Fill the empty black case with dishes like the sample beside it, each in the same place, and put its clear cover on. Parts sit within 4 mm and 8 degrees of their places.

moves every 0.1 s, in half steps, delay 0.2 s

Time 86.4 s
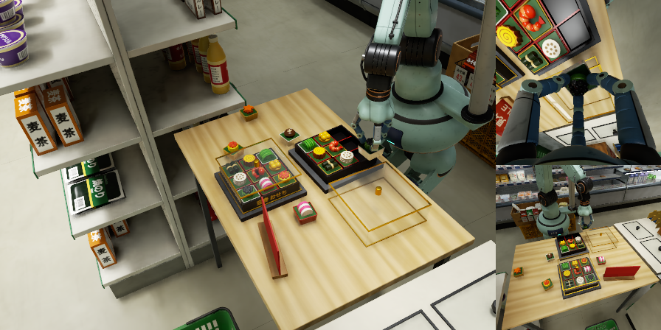C542 R567696484500600499584500446030t500477647i520511647m479512646e598578545

R499524528503502499500
R499514509
hold
R500500500
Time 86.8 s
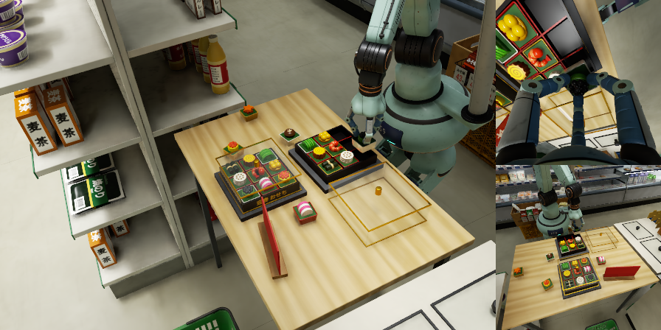C542 R566702497500600500583500445030t500477647i520511647m479512646e600577550

hold
R500502500
R500514500
R501530503500498500500
R501540503
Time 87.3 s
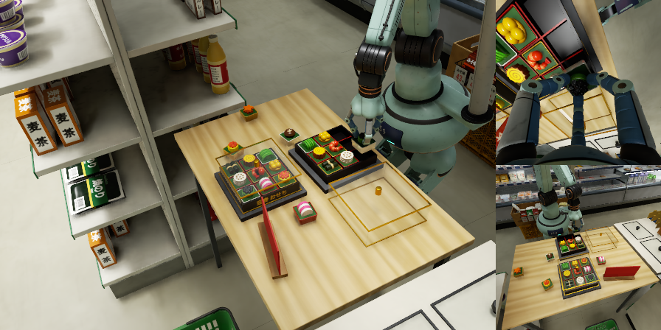C542 R566703497500600500583500445030t500477647i520511647m479512646e599578549

R500542500
R500538500
R500530500
R500520500
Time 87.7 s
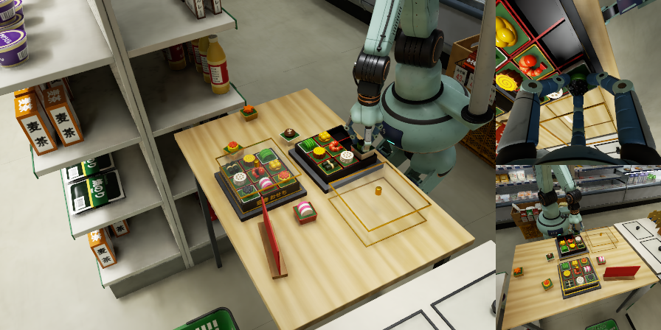C542 R566710498500600500584500445030t500477647i520511647m479512646e595579544

R500512500
R500506500
hold
hold
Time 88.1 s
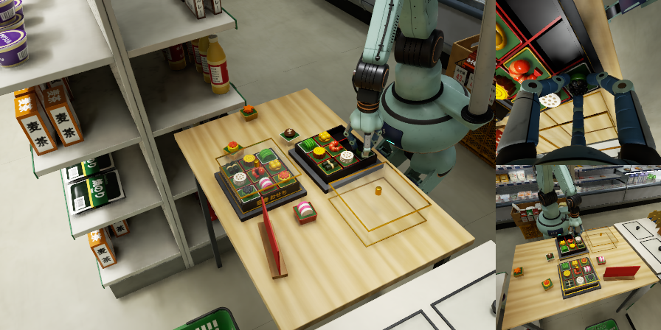C542 R566715498500600500584500445030t500477647i520511647m479512646e593581540

Rt500505498i494497498m505497498
R500500500t500501500i499500500m501500500
R500496500t500498500i502501500m498501500
R500490500t500496500i504502500m497502500
R500478500t500489500i509505500m491505500
R496466495i508505500m492505500
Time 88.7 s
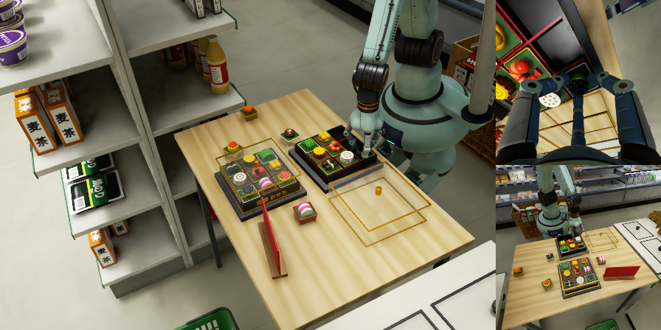C542 R566715498500600500584500445034t500475647i522512647m478513646e593581541

R479460477500506500500t500494500i505503500m495503500
R457460456500514500500m499501500
R438472437500530500500
R425484424500544500500
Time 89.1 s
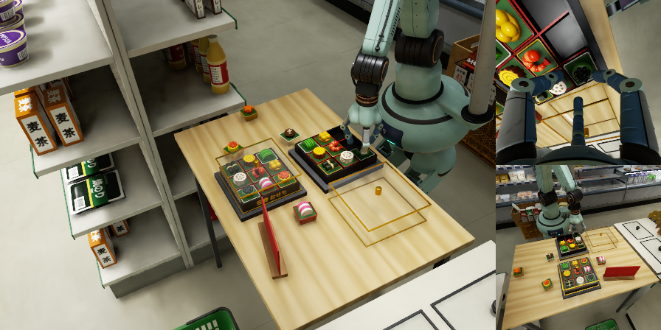C542 R563707495500600500582500443052t500466647i529517647m470517646e595579544

R419494419500554500500
R422502418498558499500
R422506418497562501500
R421510420499562502500
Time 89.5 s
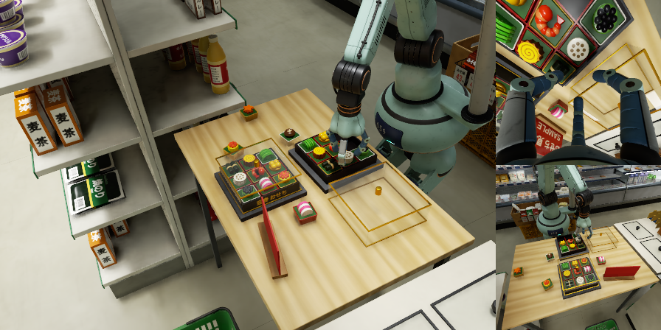C542 R547704478501600501558500419052t500466647i529517647m471517646e588584534

R421514420499562502500
R422516421499560502500
R425520424497558501500
R432524431497552501500
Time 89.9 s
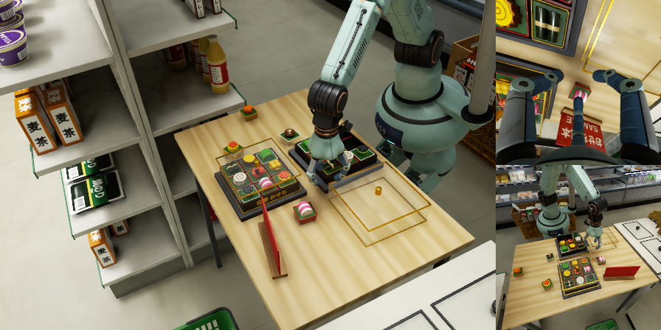C542 R530707461501600501516501401052t500466647i529517647m471517646e576596520

R453528451499538502500
R477526476499522502500
R494514491499512502500
R499504497499504502500
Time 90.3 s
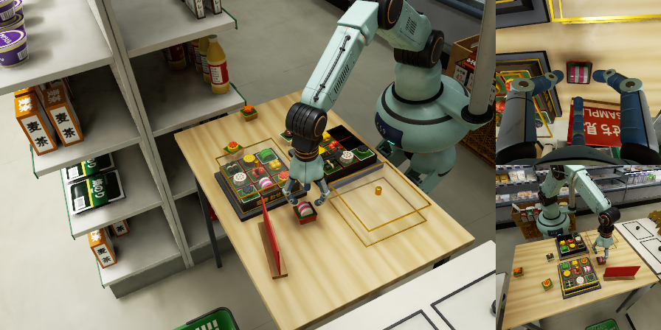C542 R518713448501600501482501402052t500466647i529517647m471517646e567610509

hold
R500500500
R500502500
R501512503
R501524503
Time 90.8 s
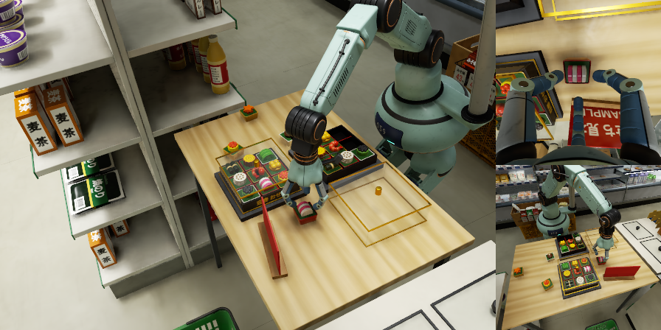C542 R518714447500600500479500402052t500466647i529517647m471517646e567611508

R500528500
R500528500
R500522500
R500514500
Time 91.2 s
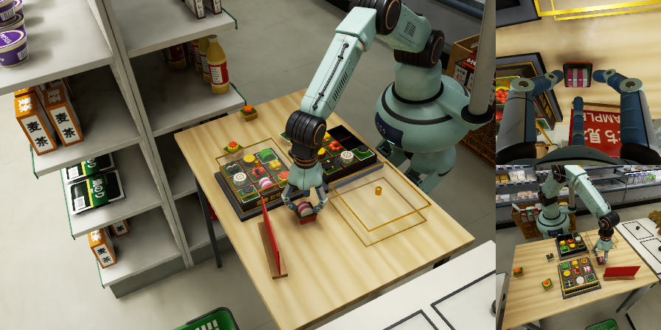C542 R518718448500600500479500402052t500466647i529517647m471517646e566613507

hold
R500502500
hold
hold
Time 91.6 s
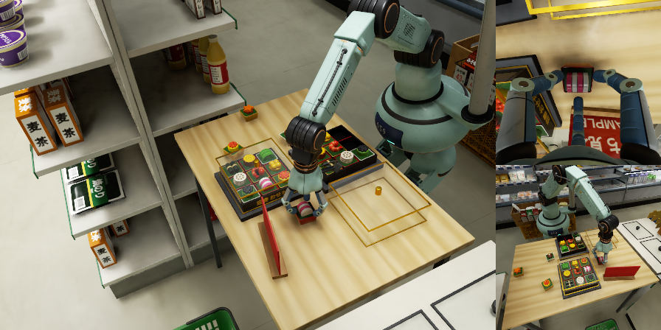C542 R518721448500600500479500402052t500466647i529517647m471517646e565614507

R500504500t500513499i489494499m510494500
R500506500
R499506502t500511500i490494500m510494500
Rt500501499i497497498m502499499
R500502500t500504497i493494496m504498497
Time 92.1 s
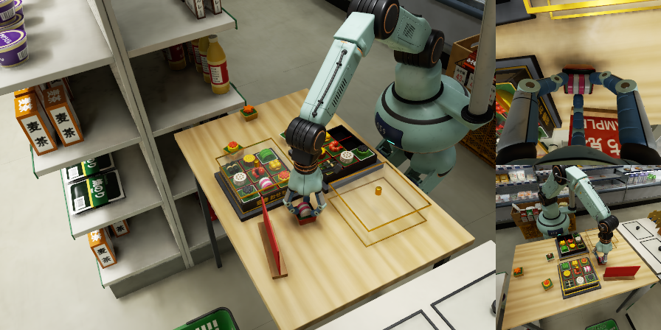C542 R518722448500600500479500402036t500475647i523514647m478513647e565615507

Rt500507496i489491494m507496495
Rt500506497i492493496m505497497
R500498500t500504498i494494497m503499499
R500486500m502499499
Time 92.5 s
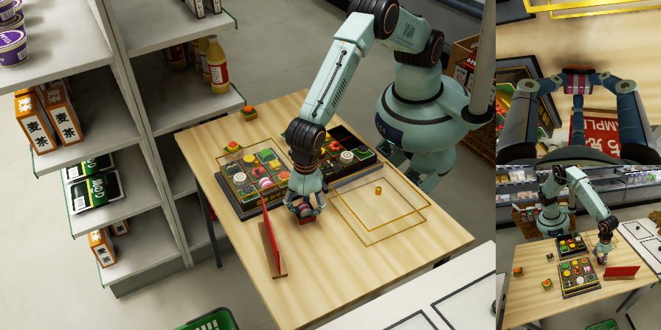C542 R518722448500600500479500402034t500474646i522514646m479512645e565615507

R502466504i495494497
R511440516500504500500
R520422532500512500500
R535424553498526499500
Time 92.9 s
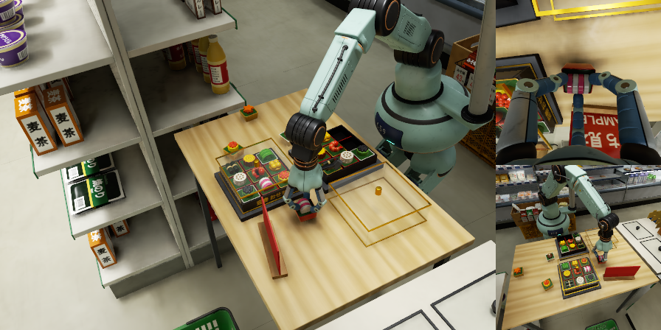C542 R518719448500600500479500402034t500474646i522514646m480512645e566613507

R548436570498538499500t500506498i494493497
R557452583501550498500t500507498i493492497m503498499
R561468588501560498500t500508498i492491496m504498499
R561478590501564498500
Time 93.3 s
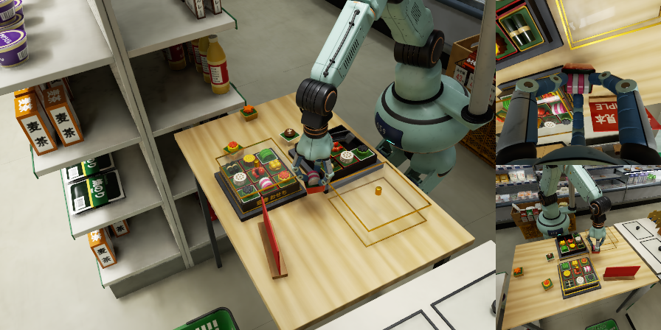C542 R526702461500600499458499409034t500474646i522513646m480511645e574598519

R562484593501564498500t500508497
R563490596501566498500
R562496593501566498500
R564502594501566498500
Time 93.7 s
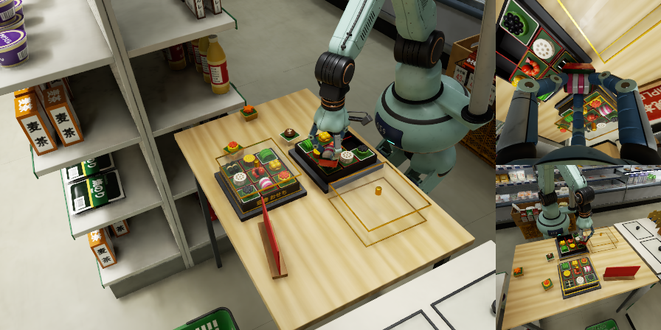C542 R539697481499600499421499438034t500474646i522513646m480511645e585585534

R563508591501562498500
R561514588501558498500
R553518578501550498500
R535522553501536498500
